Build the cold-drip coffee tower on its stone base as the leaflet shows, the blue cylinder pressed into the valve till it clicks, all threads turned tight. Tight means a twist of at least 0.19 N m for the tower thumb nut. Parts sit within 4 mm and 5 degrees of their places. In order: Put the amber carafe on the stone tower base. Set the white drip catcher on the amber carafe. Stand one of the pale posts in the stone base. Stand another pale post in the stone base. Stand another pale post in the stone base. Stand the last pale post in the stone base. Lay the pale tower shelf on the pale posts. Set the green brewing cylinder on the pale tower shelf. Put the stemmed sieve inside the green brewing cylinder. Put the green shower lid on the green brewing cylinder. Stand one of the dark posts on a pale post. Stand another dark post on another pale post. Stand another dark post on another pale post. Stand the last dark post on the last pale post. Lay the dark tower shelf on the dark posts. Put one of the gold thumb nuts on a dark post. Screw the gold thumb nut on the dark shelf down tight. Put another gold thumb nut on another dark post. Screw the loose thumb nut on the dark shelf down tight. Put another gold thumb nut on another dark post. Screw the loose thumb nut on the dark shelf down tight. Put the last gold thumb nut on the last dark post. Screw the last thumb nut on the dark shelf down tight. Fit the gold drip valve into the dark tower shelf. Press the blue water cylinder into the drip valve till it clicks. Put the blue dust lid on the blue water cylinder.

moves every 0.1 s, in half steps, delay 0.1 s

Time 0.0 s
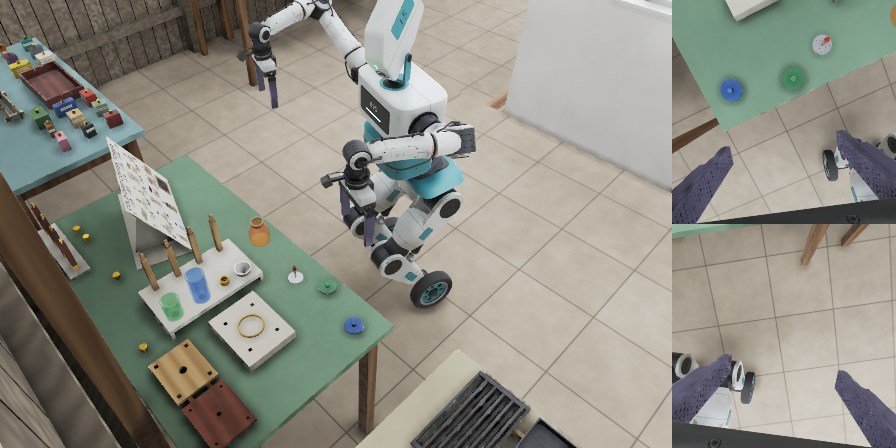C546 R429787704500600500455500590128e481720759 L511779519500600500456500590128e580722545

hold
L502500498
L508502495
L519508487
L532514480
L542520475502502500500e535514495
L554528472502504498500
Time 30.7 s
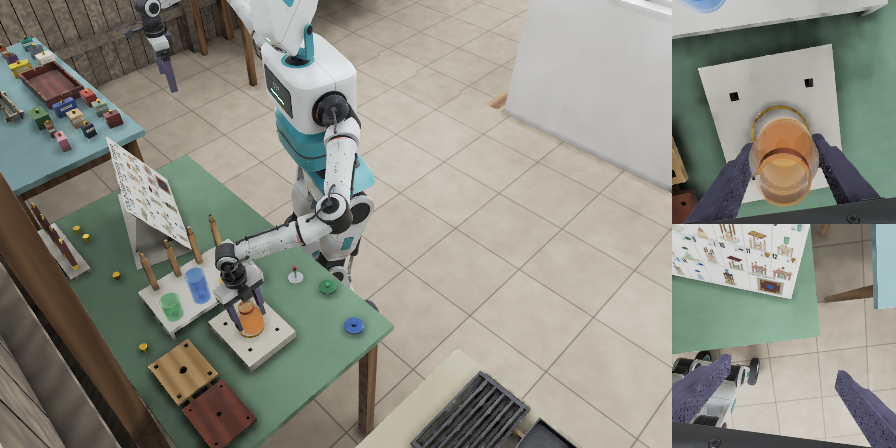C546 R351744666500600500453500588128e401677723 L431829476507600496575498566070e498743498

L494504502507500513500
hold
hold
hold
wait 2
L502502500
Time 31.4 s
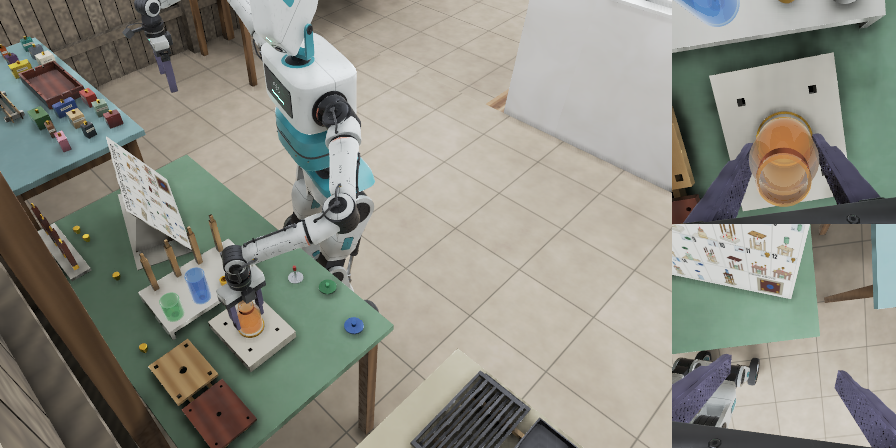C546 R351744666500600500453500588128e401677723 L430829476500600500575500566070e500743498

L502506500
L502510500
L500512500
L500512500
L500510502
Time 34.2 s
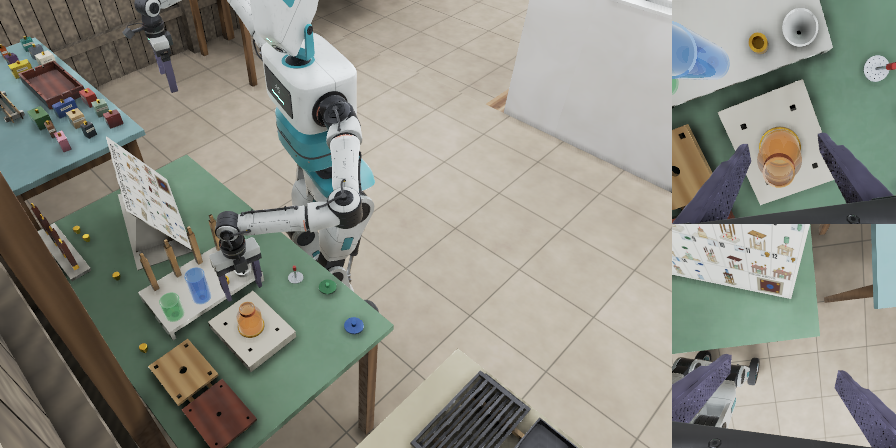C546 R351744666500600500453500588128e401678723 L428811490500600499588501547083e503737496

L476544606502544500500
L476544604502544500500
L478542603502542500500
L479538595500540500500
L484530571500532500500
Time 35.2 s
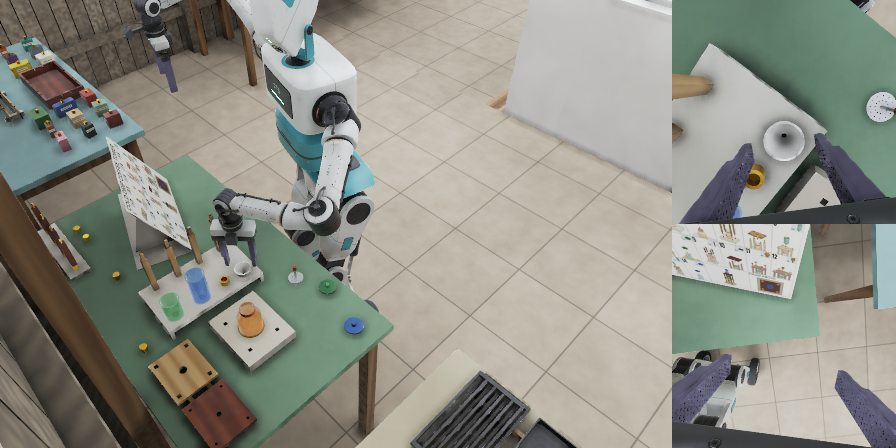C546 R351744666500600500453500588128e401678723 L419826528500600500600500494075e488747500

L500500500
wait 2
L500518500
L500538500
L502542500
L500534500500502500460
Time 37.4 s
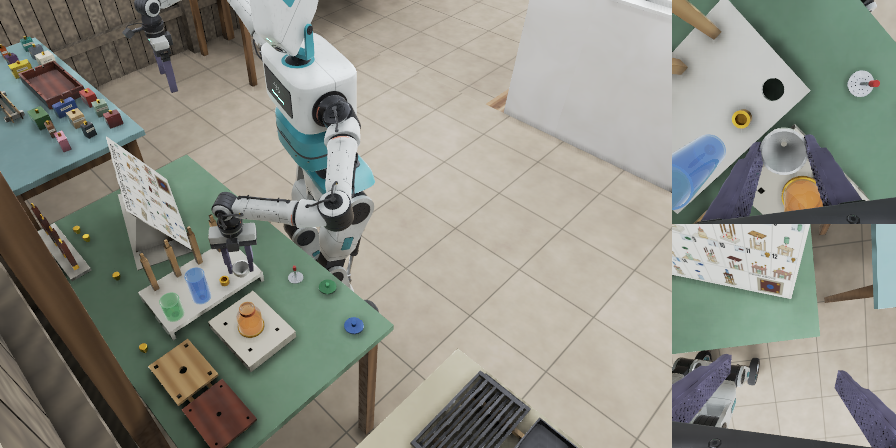C546 R351744666500600500453500588128e401677723 L424813507500600501599500515051e497740497

L525470390498468500500
L524472392498468500500
L524480402498472500500
L515502433498482500500
L507522466498490500500
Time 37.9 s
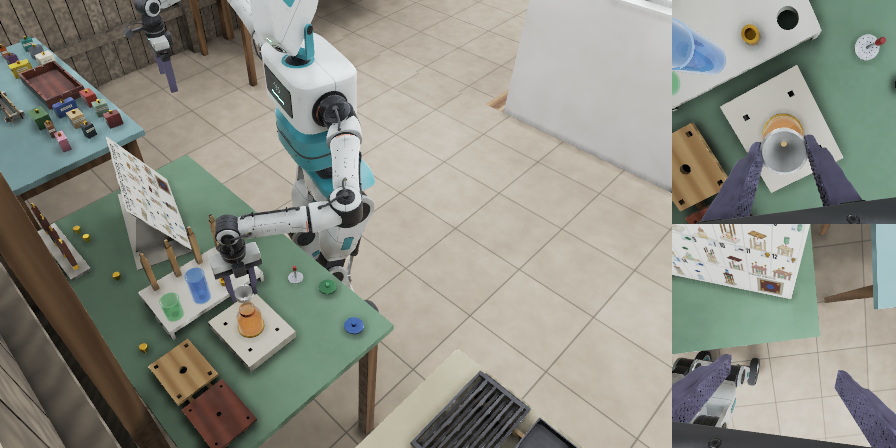C546 R351744666500600499453500588128e401677723 L430806479500600501591500542051e503736496

L501522488498496500500
hold
hold
hold
L502504500
L502508500
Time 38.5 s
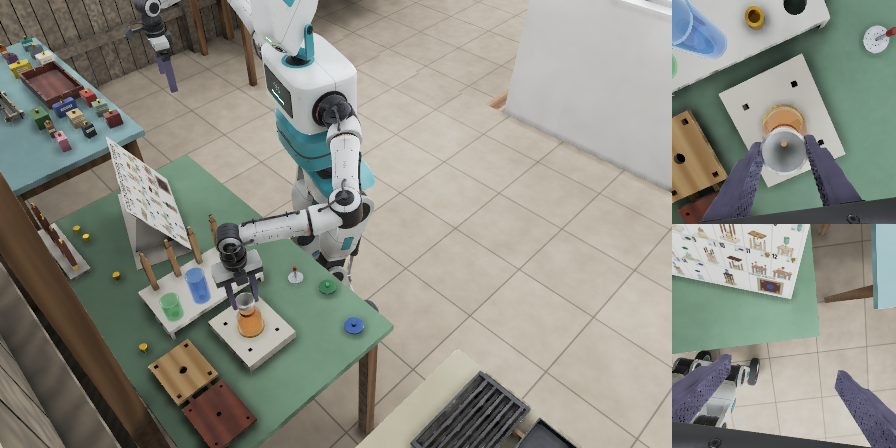C546 R351744666500600499453500588128e401677723 L431809477500600500590500544051e503737497

L502512500
L500516500e498500500
L500512500e500498500
Le500498500
hold
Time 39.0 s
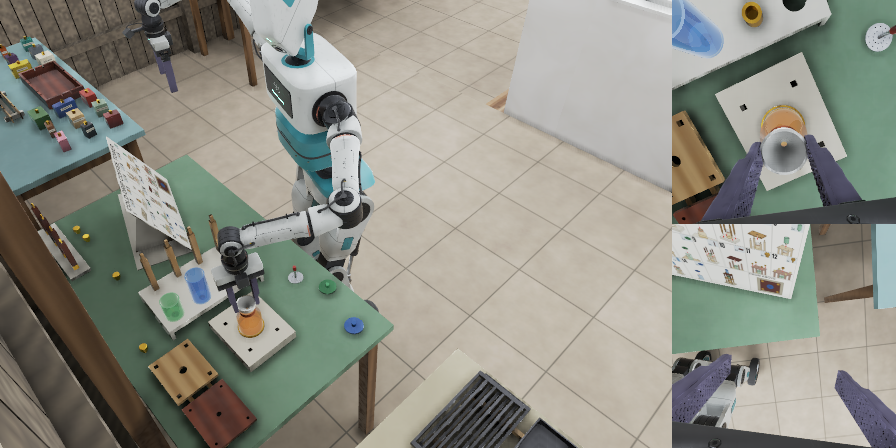C546 R351744666500600500453500588128e401677723 L431812477500600500590500544051e503737497

hold
L500506500
L500512500
L500510500
L500504500500500500517
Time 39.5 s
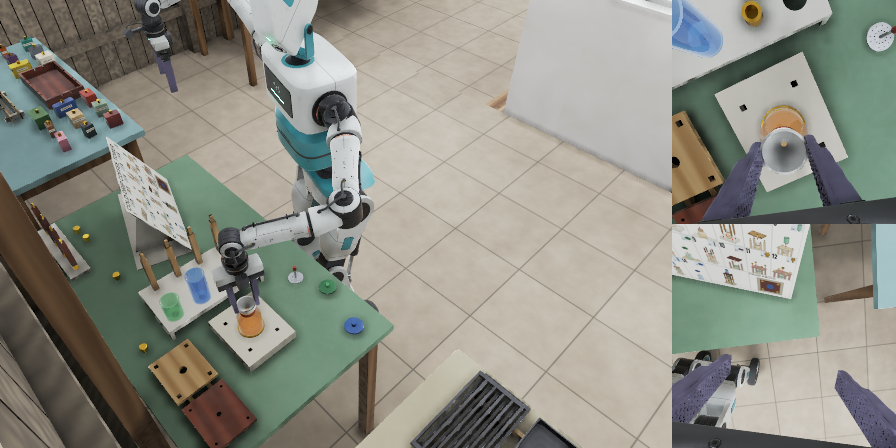C546 R351744666500600500453500588128e401677723 L431814477500600500590500544051e503737497

hold
hold
hold
hold
hold
L500496502
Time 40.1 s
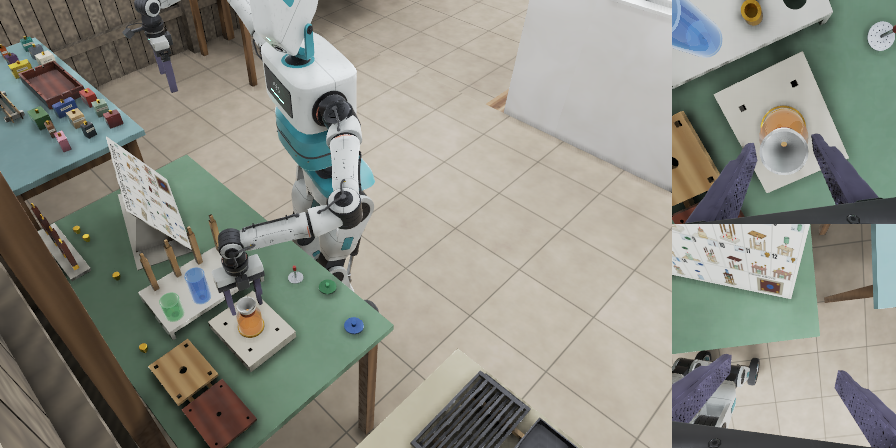C546 R351744666500600500453500588128e401677723 L431814477500600500590500544068e503737497

L498476506500504500500
L491456517500510500495
L476454552500526500500
L461462585500542500490
L452468601500550500500
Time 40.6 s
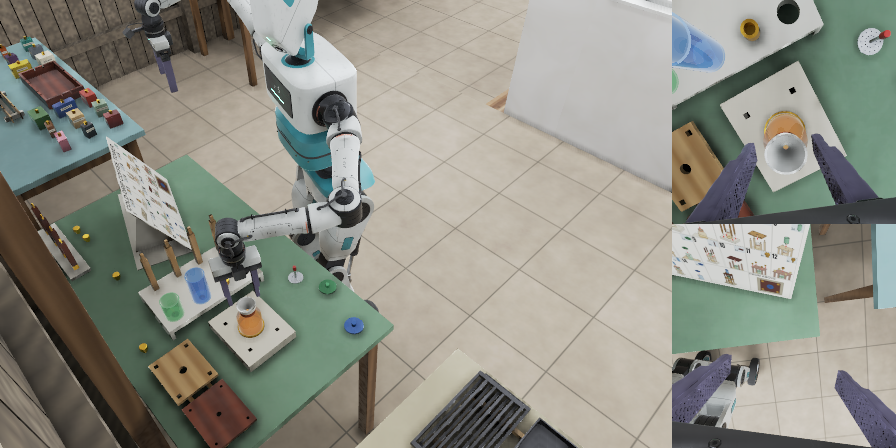C546 R351744666500600500453500588128e401677723 L428807482500600500594500535068e502736496

L450472604500552498495e450498502
L452474607500554498500e444496504
L452474607502554500496e439498507
L452474607502552500500
L450474604502552500495
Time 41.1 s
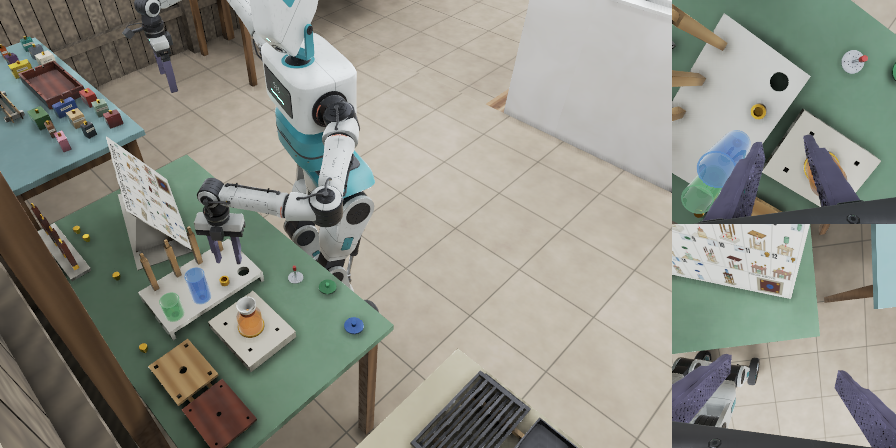C546 R351744666500600500453500588128e401677723 L415799511500600499599500486049e489736497

L452474605500554500500
L452474605500554500496
L452474603500552500500
L457478595502546500500e425490536
L466482574502536500500e441488532
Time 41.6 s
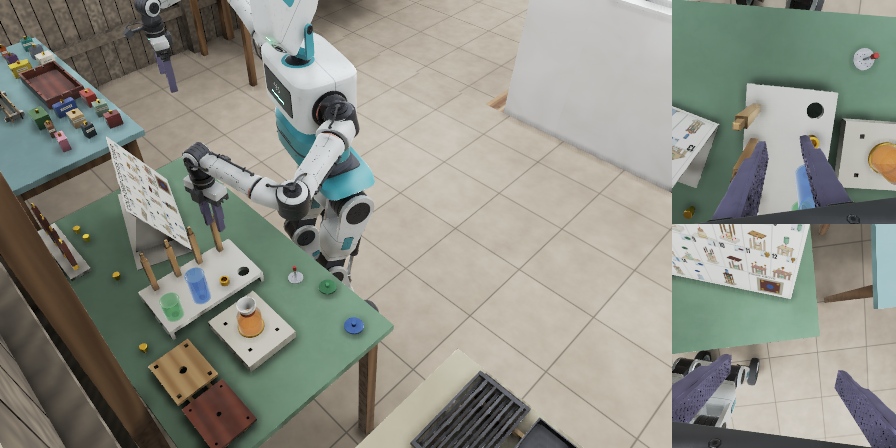C546 R351744666500600500453500588128e401677723 L402792540500600499579499439040e467735504

L478488548502524500500e458492525
L488494523500512500500
L498498506500504500497
L500500500
hold
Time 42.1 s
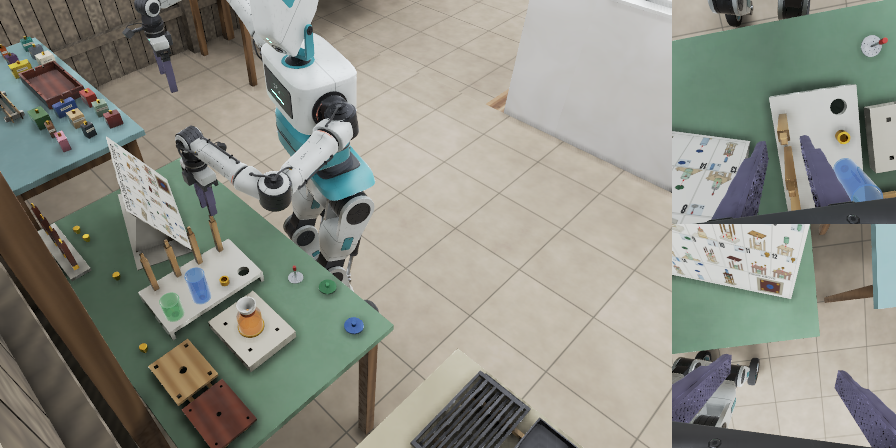C546 R351744666500600500453500588128e401678723 L396789551500600499566499425040e457733510

hold
hold
hold
L500524500
L500548500
L500568500
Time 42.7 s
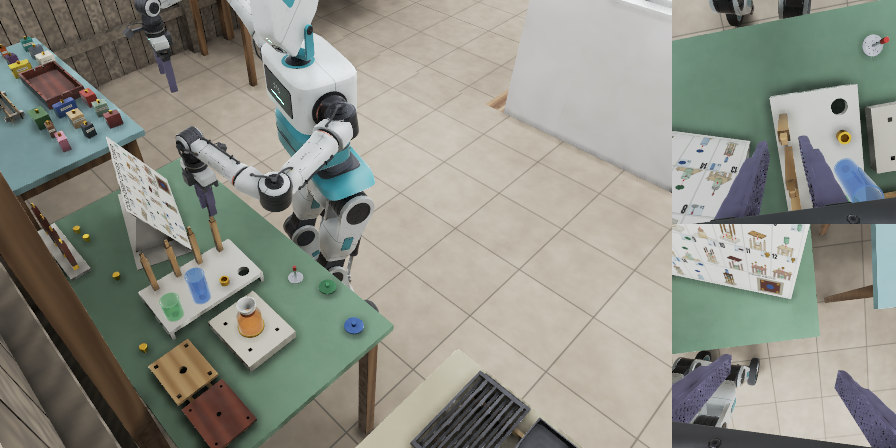C546 R351744666500600500453500588128e401678723 L396791551500600499566499425037e458734510

L500576500
L500580500502498502500
L500576500
L500562500
L500546502500500500463
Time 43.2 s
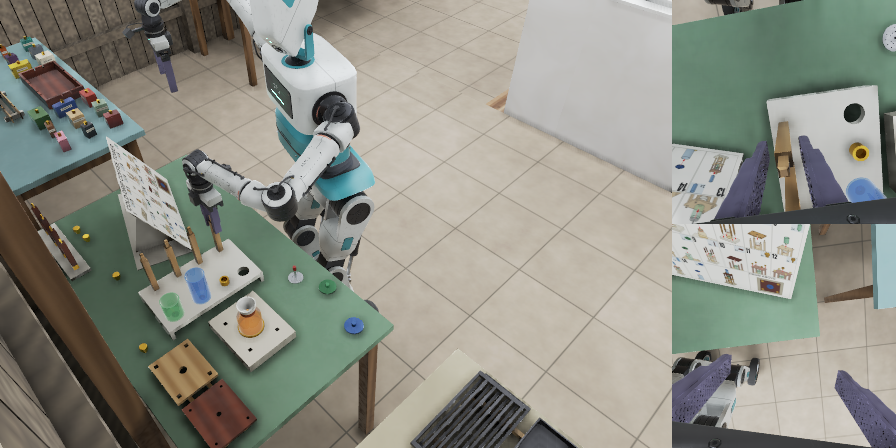C546 R351744666500600500453500588128e401678723 L396811551500600500566500425037e460744511

L500524502
L500508500
hold
hold
hold
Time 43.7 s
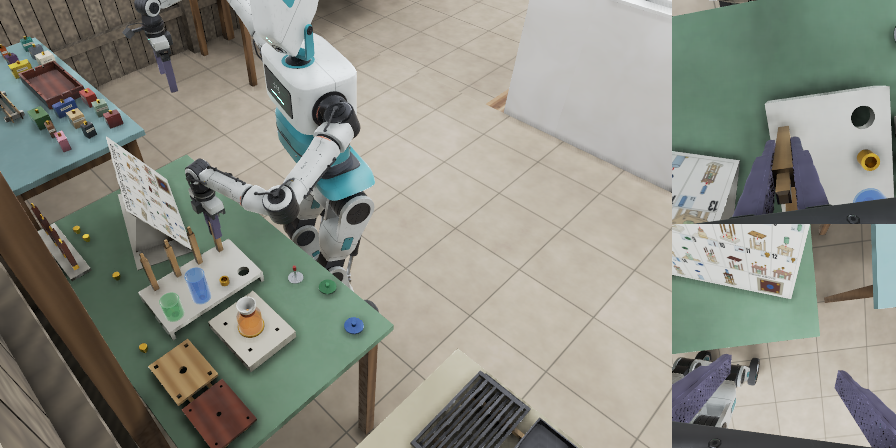C546 R351744666500600499453500588128e401678723 L396817551500600500566500425017e460747511

L500496500
L500480500
L500458500
L500438500e494466494
L500430494500496500500
L507440464500476500500
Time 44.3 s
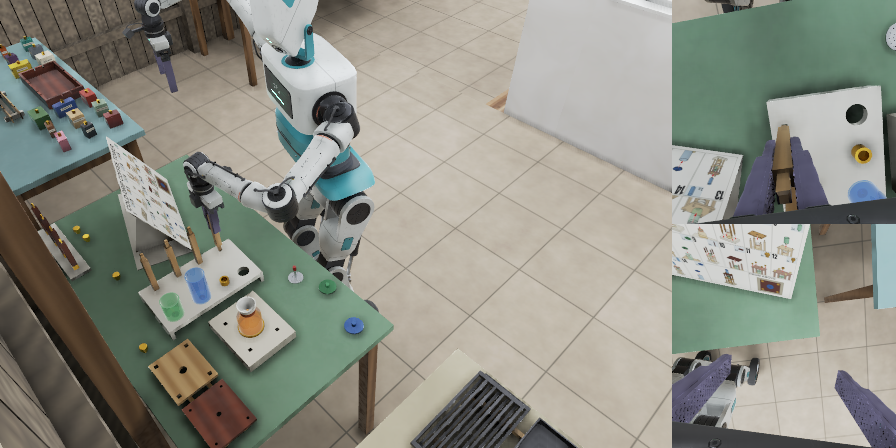C546 R351744666500600500453500588128e401678723 L396809551500600500566500425017e460743510

L513458431500456500500
L520480403500440500500
L523500387500430498500
L523508383500426498500
L523508383500426500500
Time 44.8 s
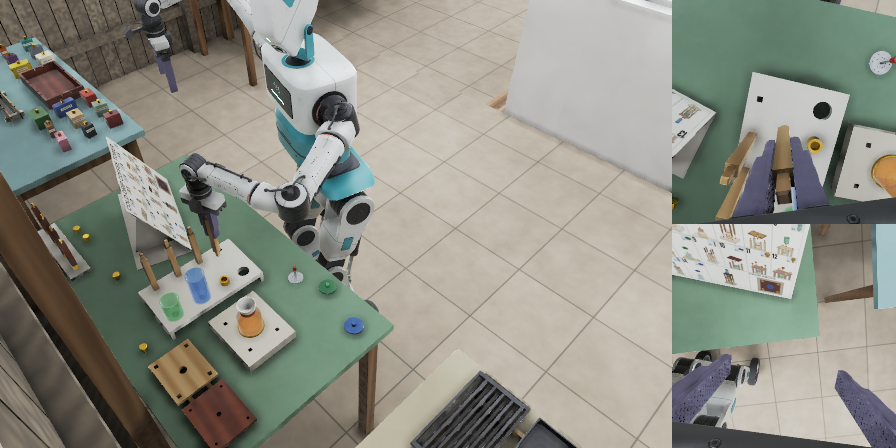C546 R351744666500600499453500588128e401678723 L400800532500600501592500461017e470738503

L525508382498426500500
L523508381498426500500e537492487
L523510383498426500500e529492490
L523512385498428500500e525496494
L522522391498432500500e516502497
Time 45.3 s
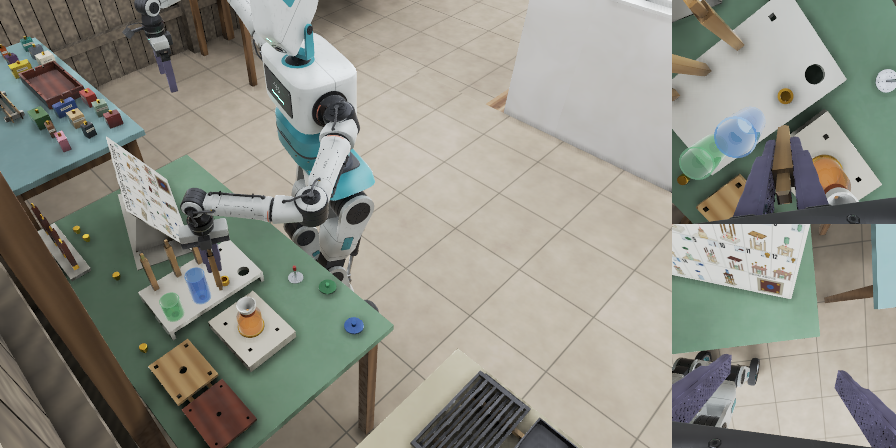C546 R351744666500600499453500588128e401677723 L407802499500600501595500531017e482737499

L519534407498442500500e506508500
L510542443498464500500e502512502
L502540478498484502500
L500526498
hold
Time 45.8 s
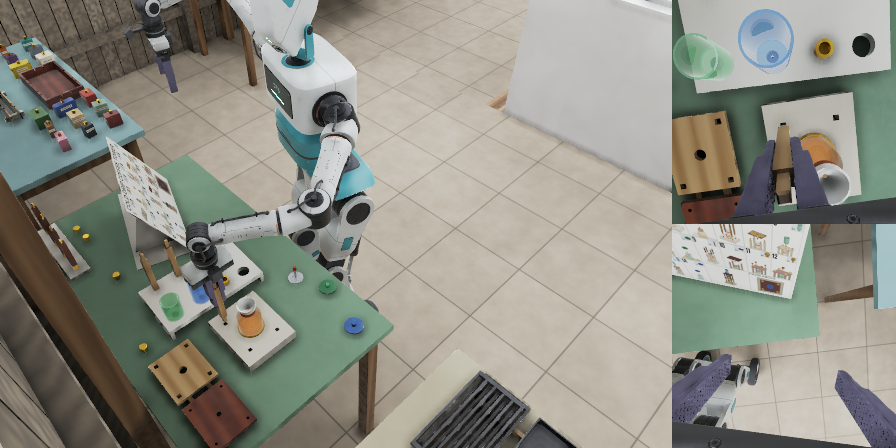C546 R351744666500600500453500588128e401678723 L411811479500600500573500568017e483740499

L500500500
hold
hold
L498502502
L498508500500500498500
L498514500
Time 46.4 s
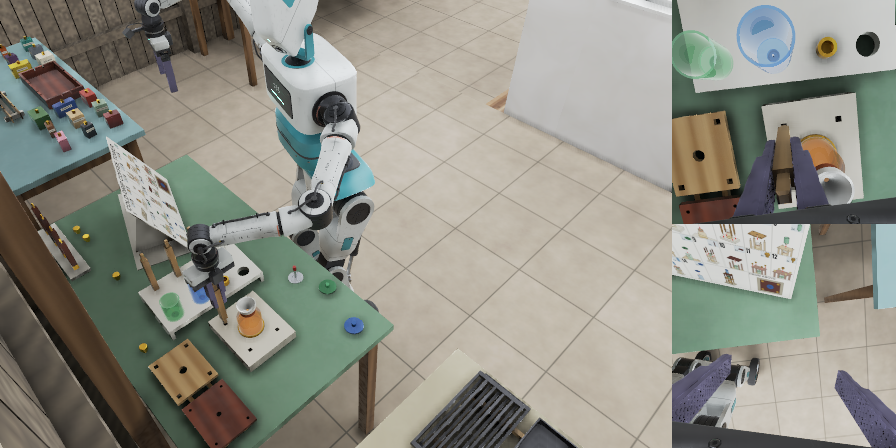C546 R351744666500600500453500588128e401678723 L411813480499600500573500568017e483740499

L500516500
L500510500
L500504500
hold
hold
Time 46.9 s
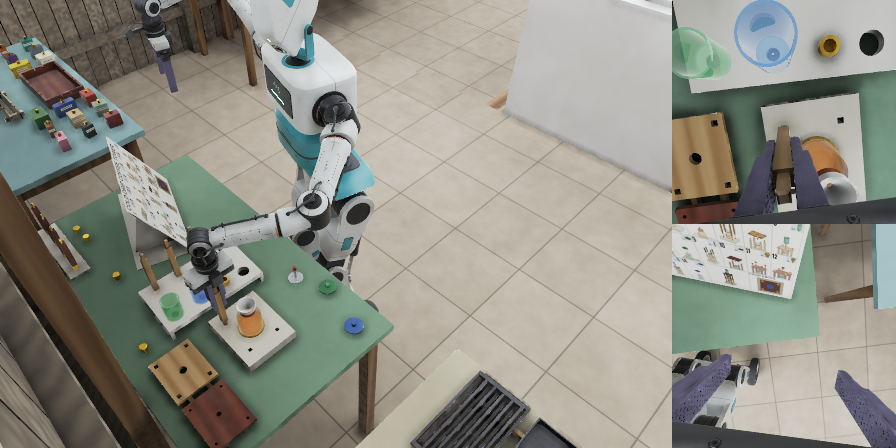C546 R351744666500600500453500588128e401678723 L411815479500600500573500568017e483741500

L500510500
L500520500
L500524500
L500520500
L500512500
